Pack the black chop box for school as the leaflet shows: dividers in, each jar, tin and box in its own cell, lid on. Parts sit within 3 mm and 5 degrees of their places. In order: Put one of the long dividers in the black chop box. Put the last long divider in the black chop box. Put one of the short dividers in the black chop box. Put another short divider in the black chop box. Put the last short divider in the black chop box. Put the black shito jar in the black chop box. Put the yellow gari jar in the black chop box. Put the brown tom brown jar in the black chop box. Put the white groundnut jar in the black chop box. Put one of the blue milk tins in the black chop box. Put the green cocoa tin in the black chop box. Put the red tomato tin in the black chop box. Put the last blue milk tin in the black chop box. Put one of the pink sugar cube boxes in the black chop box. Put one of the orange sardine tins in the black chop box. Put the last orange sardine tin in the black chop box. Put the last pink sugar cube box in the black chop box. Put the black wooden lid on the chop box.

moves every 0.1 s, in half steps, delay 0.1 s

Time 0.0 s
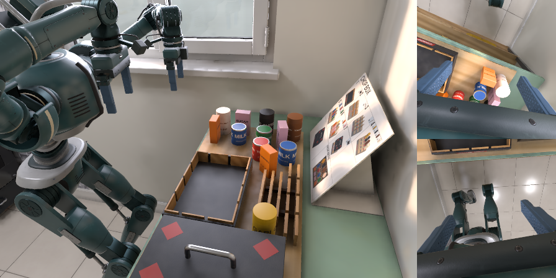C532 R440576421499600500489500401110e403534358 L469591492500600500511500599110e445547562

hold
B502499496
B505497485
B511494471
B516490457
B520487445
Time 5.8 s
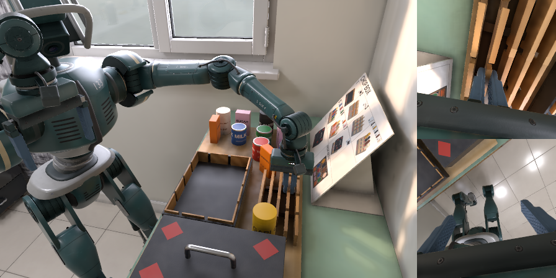C532 R425576366499600500440500420110e361535330 L551646411501600499404501527007e507575470

L500402500
L497400500
L486410502
L470426509
L443454518503500500500
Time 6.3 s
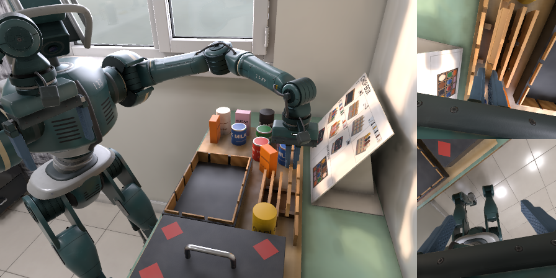C532 R425576366499600501440500420110e361535330 L549621411501600499404501527007e506561473

L417478525
L397494530
L387498534e492478570
L380500535e489480565
L378502534e489486556
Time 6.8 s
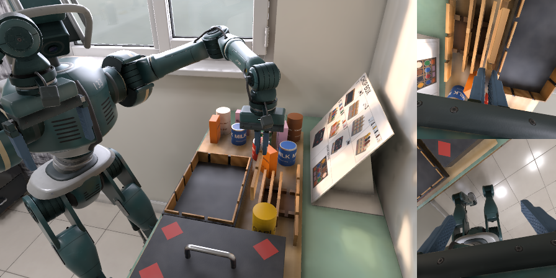C532 R425576366499600501440500420110e361535330 L525616418502600500404502527007e504555492

L378504534e490492545
L381510534501498504500e490492536
L388530533
L400552530
L424574521
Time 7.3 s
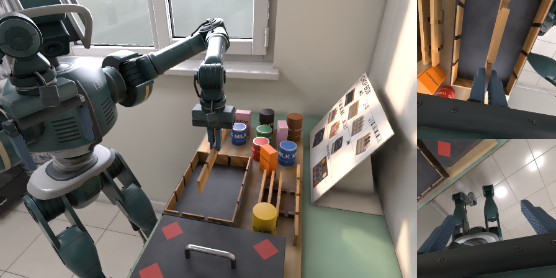C532 R425576366499600501440500420110e361535330 L497619426501600500404501527007e502554500

L450580514
L474566508
L491542503
L499518499
hold
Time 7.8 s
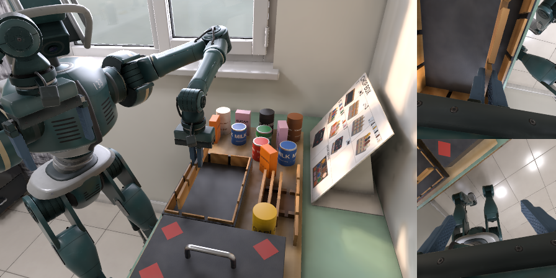C532 R425576366499600501440500420110e361535330 L485635429500600500404500527007e505559498

L500500500
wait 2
L499504499499502499500
L497508497
L499508499
L500504500
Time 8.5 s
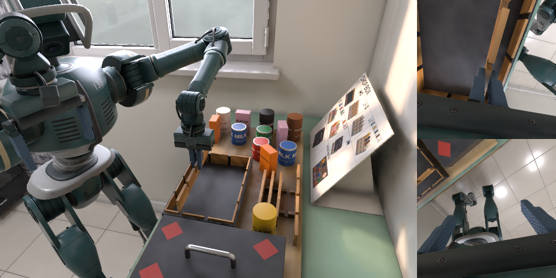C532 R425576366499600500440500420110e361535330 L484637429500600499404501528007e505560498

L500504500
L500504500
L500500500500500500500
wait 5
L501500501
L503502500
L504502499
L506502497
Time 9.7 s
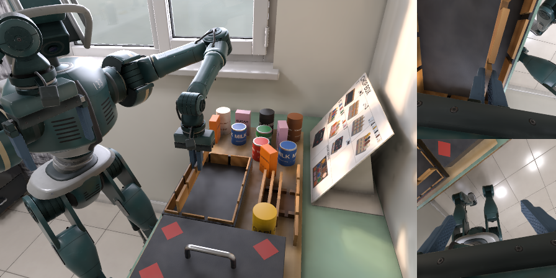C532 R425576366499600500440500420110e361535330 L484637429500600499404501528007e505561498

L507504499
hold
L501502501
L501502501
L500502503501500499500
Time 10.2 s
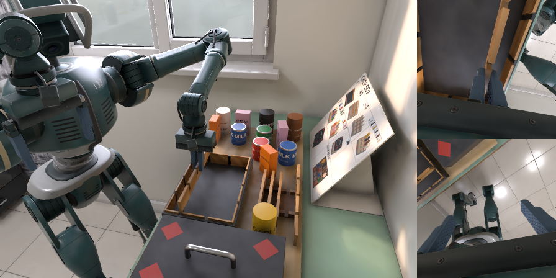C532 R425576366499600501440500420110e361535330 L485638429500600499404501527007e505561498

L499502501
L500504500503500500500
L499504499504500499500
L499504496
L497504494500500500500
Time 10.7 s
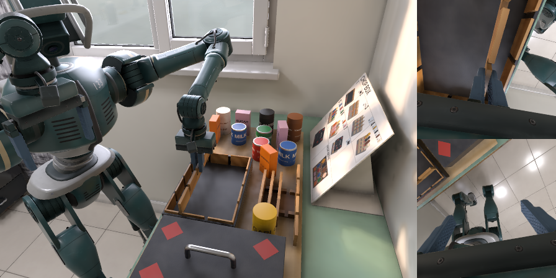C532 R425576366499600500440500420110e361535330 L485639429501600502404501527007e505561496

L499512496496500501500
L500518500
L500512500496500501500
L500504500
hold
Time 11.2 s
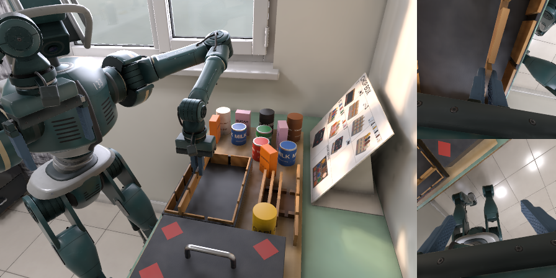C532 R425576366499600500440500420110e361535330 L485642428500600499404501527007e506563497

hold
L500510500
L500520500
L500526500
L500524500
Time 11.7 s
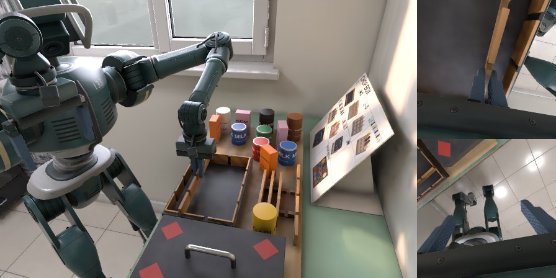C532 R425576366499600500440500420110e361535330 L485645429500600499404501527007e506564496

L501520499
L501512499
L501506499
hold
hold
L500500500
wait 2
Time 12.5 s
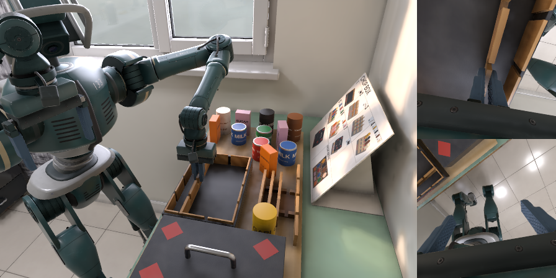C532 R425576366499600500440500420110e361535330 L485648428500600499404501527007e507566495

hold
L501500499500500500510
L501500499500500500508
hold
hold
L499496501
